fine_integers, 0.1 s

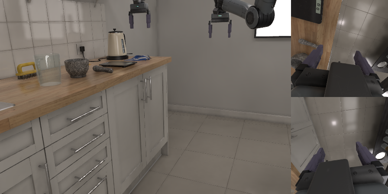R 463 9 927, 0 0 -100, 0 -100 0, 94. L 329 444 997, 0 0 -100, 0 -100 0, 94. Base. Camera -1074 -144 1004, 89 36 -28, 37 -93 -4
46278,938,92701,31410,4,-3,9400,32895,44449,99707,31414,10,2,9400,0,0,0

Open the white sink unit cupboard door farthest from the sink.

46320,920,92721,31417,1,4,9400,32929,44440,99713,31419,10,1,9400,1111,-1886,754
